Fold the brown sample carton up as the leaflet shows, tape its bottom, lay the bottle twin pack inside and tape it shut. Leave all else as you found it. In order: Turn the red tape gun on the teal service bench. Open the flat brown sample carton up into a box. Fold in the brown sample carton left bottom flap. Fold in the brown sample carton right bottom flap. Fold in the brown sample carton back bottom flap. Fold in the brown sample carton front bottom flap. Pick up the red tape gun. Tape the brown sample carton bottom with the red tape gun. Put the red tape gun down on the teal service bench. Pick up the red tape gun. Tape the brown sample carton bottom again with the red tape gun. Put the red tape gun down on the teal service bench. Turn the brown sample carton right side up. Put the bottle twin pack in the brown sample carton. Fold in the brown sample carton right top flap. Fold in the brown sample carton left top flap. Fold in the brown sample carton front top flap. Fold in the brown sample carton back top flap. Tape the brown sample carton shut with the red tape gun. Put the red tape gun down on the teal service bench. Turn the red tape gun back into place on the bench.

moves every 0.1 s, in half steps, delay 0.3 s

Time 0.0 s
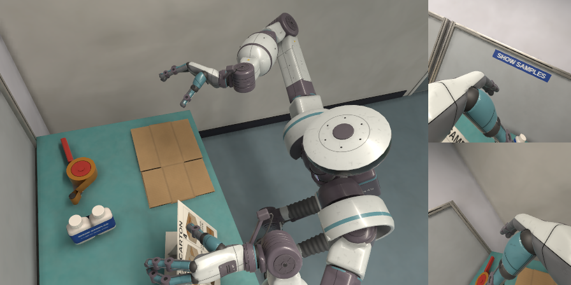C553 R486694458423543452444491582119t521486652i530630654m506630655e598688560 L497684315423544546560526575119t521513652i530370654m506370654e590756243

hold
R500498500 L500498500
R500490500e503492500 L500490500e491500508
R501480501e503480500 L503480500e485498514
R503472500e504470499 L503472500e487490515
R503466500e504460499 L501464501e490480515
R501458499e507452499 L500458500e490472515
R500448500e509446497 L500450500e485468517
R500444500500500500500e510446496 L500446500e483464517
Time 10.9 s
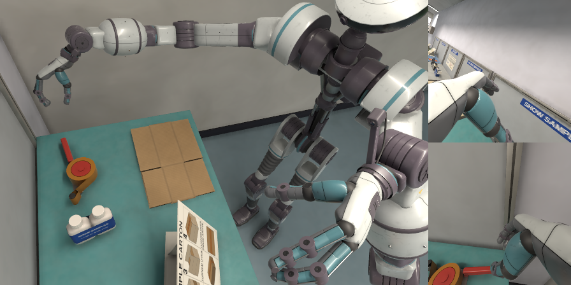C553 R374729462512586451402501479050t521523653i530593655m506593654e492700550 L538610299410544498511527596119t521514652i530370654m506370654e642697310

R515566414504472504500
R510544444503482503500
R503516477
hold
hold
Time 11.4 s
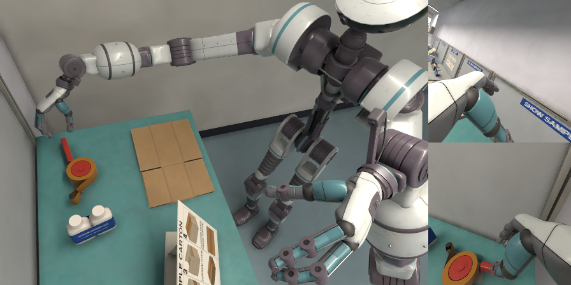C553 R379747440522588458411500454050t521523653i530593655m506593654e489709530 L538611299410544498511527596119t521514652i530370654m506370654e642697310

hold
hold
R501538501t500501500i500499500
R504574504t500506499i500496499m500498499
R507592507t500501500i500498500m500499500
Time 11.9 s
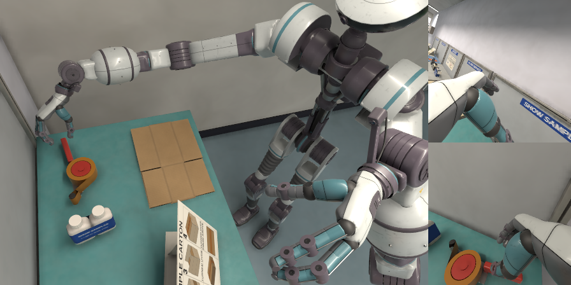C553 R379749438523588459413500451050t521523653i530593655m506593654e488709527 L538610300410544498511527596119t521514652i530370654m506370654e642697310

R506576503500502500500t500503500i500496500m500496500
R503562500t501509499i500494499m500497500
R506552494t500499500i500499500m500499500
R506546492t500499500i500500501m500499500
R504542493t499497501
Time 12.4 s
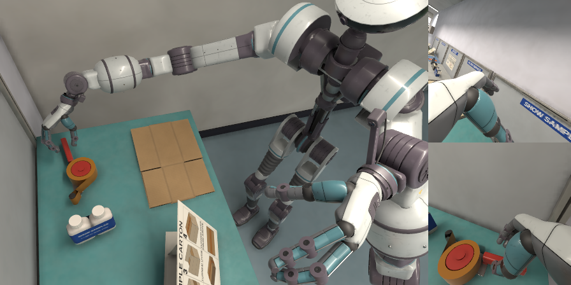C553 R380764438523588459412500452044t521526653i530590655m506591654e491715525 L538610300410544498511527596119t521514652i530370654m506370654e642697310

R502528496
hold
hold
R501500501t500503500i500496500m500499501
Rt500506500i500493500m500496501
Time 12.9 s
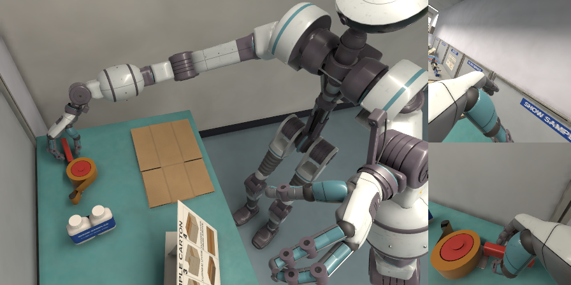C553 R381776437523588459412500452040t521528653i530588655m506589654e493719522 L538611299410544498511527596119t521514652i530370654m506370654e642697310

Rt500506500i500493500m500495500
Rt500505500i500492500m500494500
Rt500505500i500495500m500494500
Rt500504500i500498499m500494500
Rt500505500m500494500
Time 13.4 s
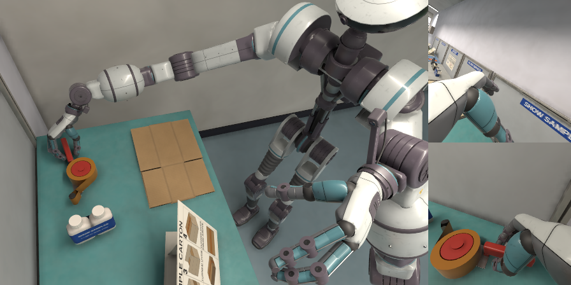C553 R381776437523588459412500452030t521533653i530582655m506585655e493719522 L538611299410544498511527596119t521514652i530370654m506370654e642697310

Rt500505500m500494500
Rt500505499i500495499m500498499
Rt501517495i500487497m500494497
Rt503528489i500481493m500490495
Rt503531487i500479492m500489495
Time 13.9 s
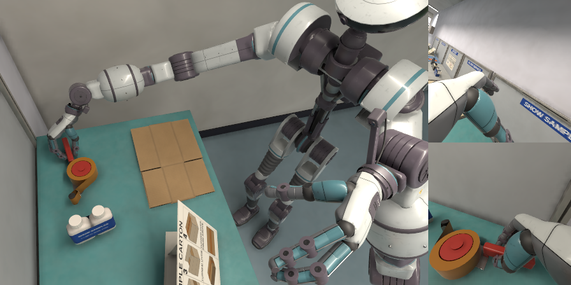C553 R381776437523588459412500452020t522538654i530579655m506577656e493719522 L538610300410544498511527596119t521514652i530370654m506370654e642697310

Rt503532487i499478492m501487495
Rm501488495
hold
R500500500
hold
R501500501500502500500
R510498513500516500500
R521498525500530500500e526508577
R529496530500538500500
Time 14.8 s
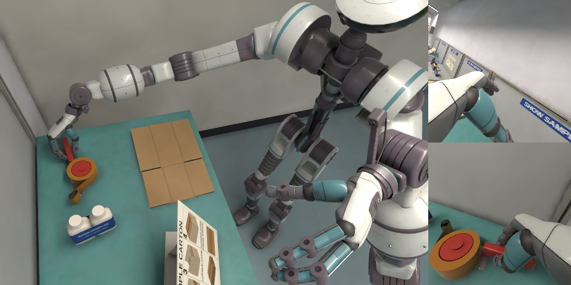C553 R381776437523588459412500452016t521540653i529576654m506576655e493719522 L538610300410544498511527596119t521514652i530370654m506370654e642697310

R530496529500540500500
R529496525499540499500
R529498522499540499500
R529500519499540499500
R531500518500540500500
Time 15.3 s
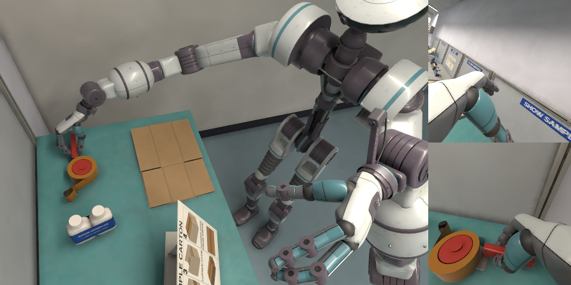C553 R386775442511589455403500475016t521540653i529575654m506577655e499721538 L538610300410544498511527596119t521514652i530370654m506370654e642697310

R531498518500540500500t506532487
R532498516501540499500
R531500515500540497500
R531502512500540497500
R529502511501542499500
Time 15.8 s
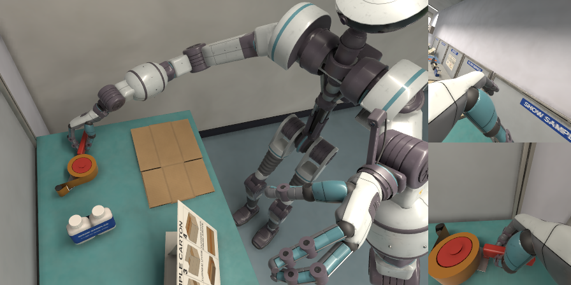C553 R393775447495588453401499511016t520540653i529575654m506577655e508726548 L538610299410544498511527596119t521514652i530370654m506370654e642697310

R532502508501542499500t507532487i500480492m500487494
R532500505501540499500
R531502504501540499500
R530502502501540499500e514532457
R528502501500540497500e511530454
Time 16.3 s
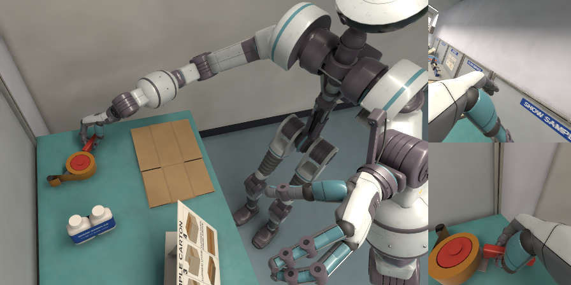C553 R400775451478588458411500545016t520540653i530575654m506577655e516737545 L538610299410544498511527596119t521514652i530370654m506370654e642697310

R528502498500540497500t508533488e508530448
R527502496500542497500e507528441
R527502494501542499500
R524500494501538499500t506525491i499485494m500490496
R517506495502524496500t502509498i500495499m500497499
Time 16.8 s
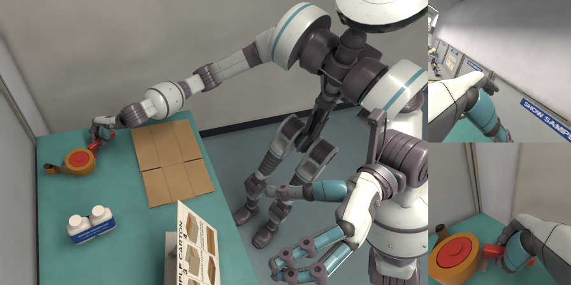C553 R408775452465588467432500573016t520540653i530575654m506577655e521745535 L538611299410544498511527596119t521514652i530370654m506370654e642697310

Rt499500500i500501500m500501500
hold
Rt500500499m500501500
Rt501500500i500500499m500501500
Rt501498500i500503500m500503500
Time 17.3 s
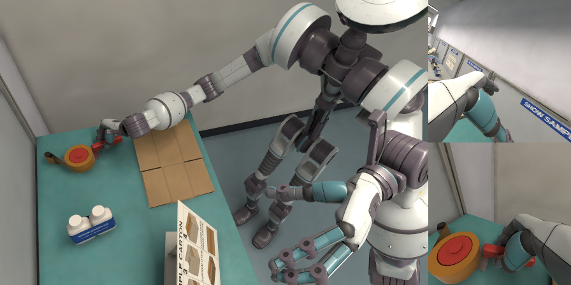C553 R412775452458588477452500588019t520538653i530576655m505578655e522750524 L538611299410544498511527596119t521514652i530370654m506370654e642697310

Rt501494500i500507500m500506500
Rt501491500i500510500m500508500
Rt501492500i500509500m500508500
hold
hold
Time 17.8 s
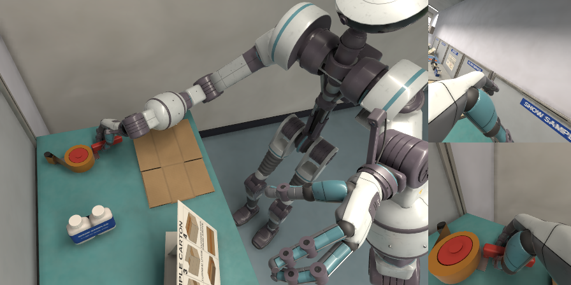C553 R412775452459588477452500588026t521535653i530580654m505582655e522750524 L538611299410544498511527596119t521514652i530370654m506370654e642697310

hold
hold
R500492500
R501458501
R504420504e479484504
R507398504e472476505
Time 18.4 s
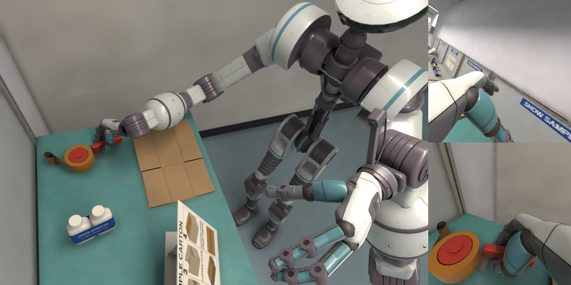C553 R412775452459588477452500588042t521527653i530589655m505590655e522750524 L538611299410544498511527596119t521514652i530370654m506370654e642697310

R511398506e470476503
R513398507e470476501
R513406507e472478499
R507436504e480484497
Re492492497
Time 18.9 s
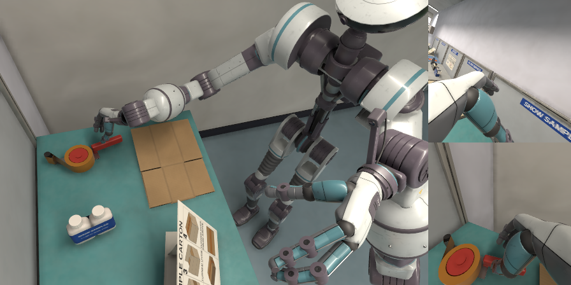C553 R413756452458588477452500588042t521527653i530589655m505590655e518746525 L538610300410544498511527596119t521514652i530370654m506370654e642697310

hold
hold
L477542519487514493500t500499500i500501500m500502500
L452586537475528485500t500495501i500505501m500505500
L438612545469534482500t500492501i500508501m500508500
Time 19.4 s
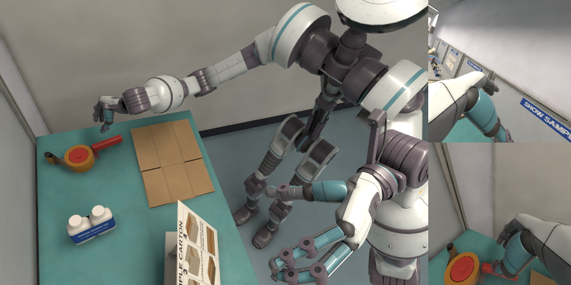C553 R415743453459588477452500588042t521527653i530589655m505590655e514743525 L538611299410544498511527596119t521514652i530370654m506370654e642697310

L439606547469536482500t500490501i500509501m500510500
L439608549468536481500t500490500i500509500m500510500
L439608549468536481500t500490500i500510500m500511500e532528511
L439608549469536482500t500490500i500510500m500511500e527522508
L439608547469538482500t500490500i500510500m500511500
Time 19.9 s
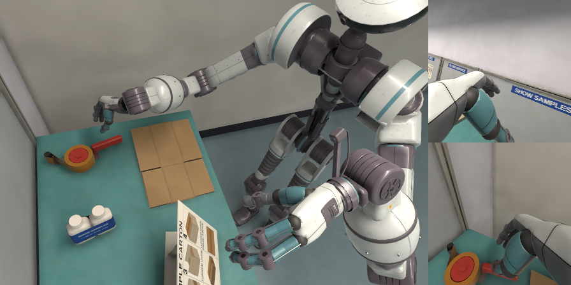C553 R415743453459588477452500588042t521527653i530589655m505590655e514743525 L527630308417555507534542584106t522505653i530380655m506379654e648707314

R500500500 L438610548469538482500t500489500i500510500m500510500
L438610548469536482500t500489500i500510500m500510500
L438608551469536482500t500490500i500510500m500510500
L436602552469536482500t500491500i500511500m500511500
L435588554468538481500t500491500i500511500m500511500
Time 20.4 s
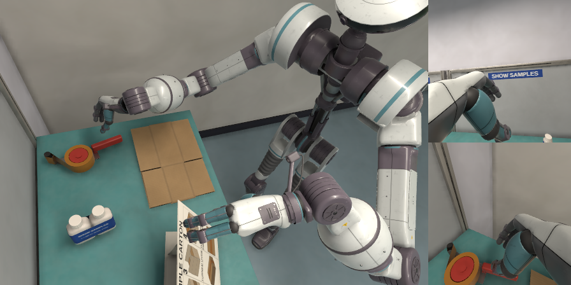C553 R415743453459588477452500588042t521527653i530589655m505590655e514743525 L512659321431571513565554554072t522488653i530396655m506396654e653712316

L432576556467540479500t500491500i500506500m500510500
L429564559465540478500t500491500i500506500m500505500
L432554556467538479500t500497500i500505500m500503500
L457530538479526487500t500497500
L484510515t500497499i500504499m500503499
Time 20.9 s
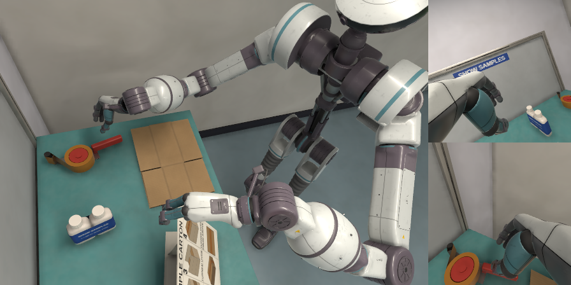C553 R415743453459588477452500588042t521527653i530589655m505590655e514743525 L496684335448585510585551514040t522473653i530412655m506413655e644710316

Lt500499500i500500499m500501500
L506500497500500500500t500499500i500499500
L501500499
R503500492503496500500
R516498471506484500500
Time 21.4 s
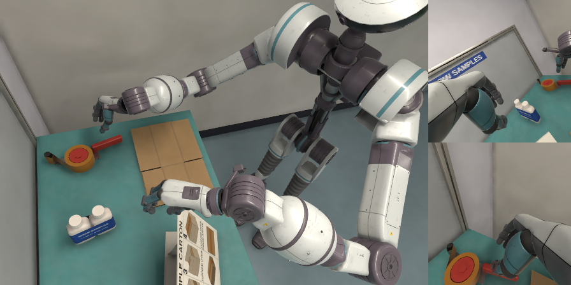C553 R415743453459588477452500588042t521527653i530589655m505590655e514743525 L487691343458591505590542491029t522467653i530418654m506417654e633705316

R540494440510466502500
R570490408517446503500
R599492387522430506500
R631496373528418506500
R662504368531406506500
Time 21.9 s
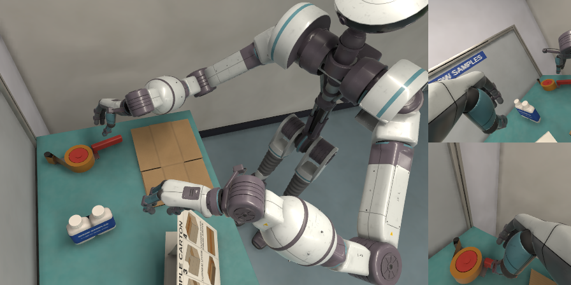C553 R419743447462589476442497582042t521527653i530589655m505590655e514743525 L487692343458591504590542490030t522467653i530417655m506417655e633705316

R690510375532398508500
R712514392531396509500
R726516415528398509500
R724514439524404511500
R707510463520412509500
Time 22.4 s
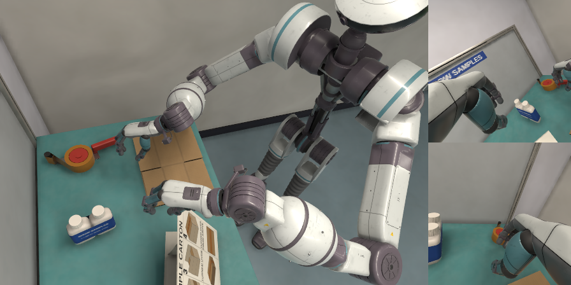C553 R455743416474594477404478518042t521527653i530589655m505590655e514742528 L488692342458591504590542491030t522467653i530417655m506417655e633705316

R680508483515424507500
R644504495510440504500
R602502500506458503500
R557500501503476500500
hold
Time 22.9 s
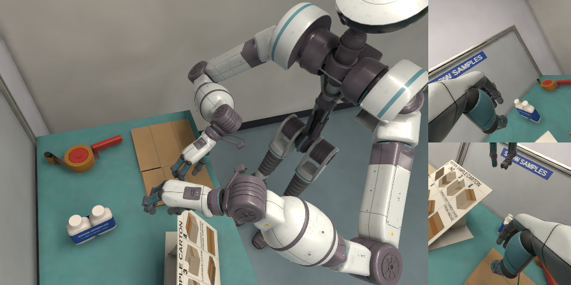C553 R509746402481596481425473440042t521527653i530589655m505590655e516741534 L488691342458591504590542491030t522467653i530417655m506417655e633705316

hold
hold
R500500500
B498500499
B491497492
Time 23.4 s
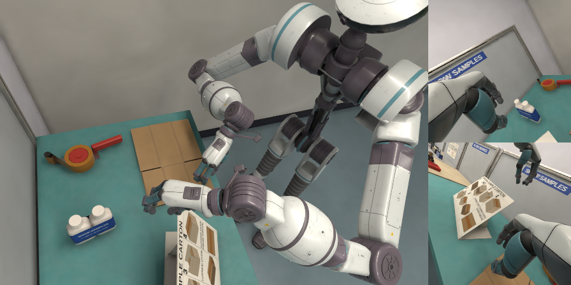C553 R523746402483597480439474425042t521527653i530589655m505590655e516740536 L488691342458591504590542491030t522467653i530417655m506417655e633705316

B479493480
B465489466
B453487455
B443484448
B438483443
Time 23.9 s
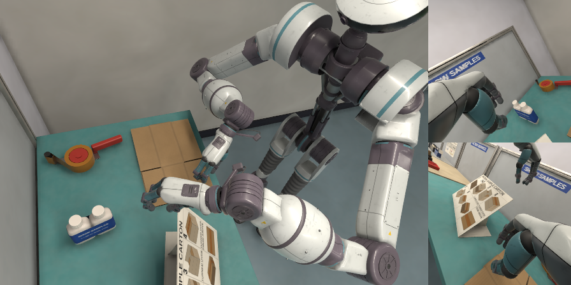C553 R523747406483597481437475426042t521527653i530589655m505590655e519741542 L486692347458591506590542489030t522467653i530417655m506417655e632705319

B437483442
B440484444
B446485449
B455487456
L497502494 B466490467
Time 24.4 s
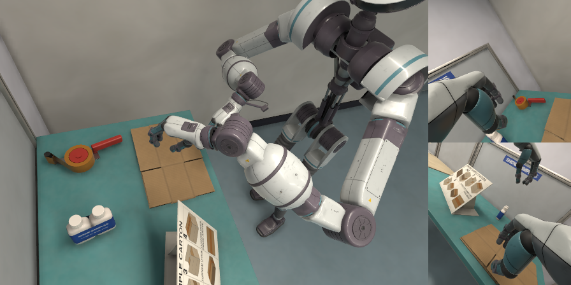C553 R533746452480597484425474439042t521527653i530589655m505590655e553740585 L486691402460591513586542472030t522467653i530417655m506417655e622705345

B479493480
hold
hold
hold
hold
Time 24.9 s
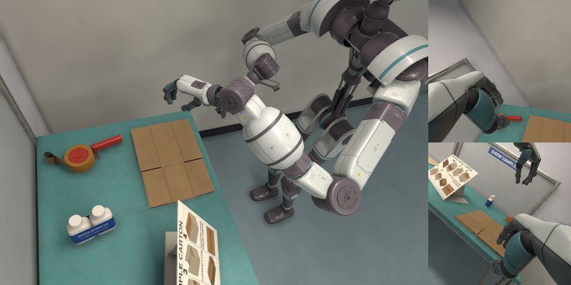C553 R546746485477596486417474451042t521527653i530589655m505590655e584740613 L492691442462591518581542460030t522467653i530417655m506417655e619705365

hold
hold
hold
hold
hold
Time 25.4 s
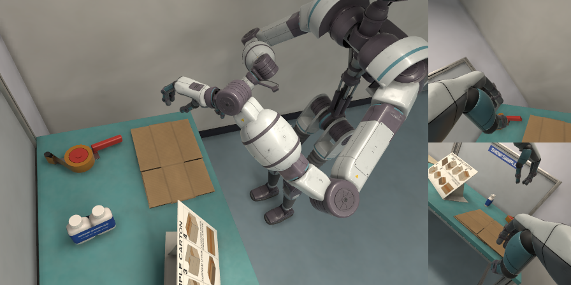C553 R544746483478597487417474451042t521527653i530589655m505590655e584741612 L491692440462591519582542460030t522467653i530417655m506417655e619705365

hold
hold
Rt510504501i500508501m500502500
Rt542525495i501529499m500518503
Rt561549478i504559487m500555500
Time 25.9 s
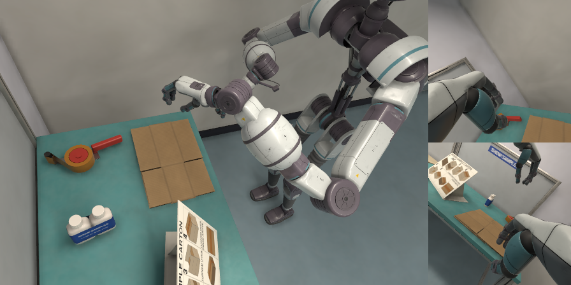C553 R545746484478597487417474451042t521527653i530589655m505590655e584740612 L491692440462591519581542460030t522467653i530417655m506417655e619705365

Rt551568457i506567473m501575486
Rt513573446i505549472m501572469
Rt487553460i503522483m501541474
Rt489524480i501509492m500512490
Rt492507496i501501499m500495504
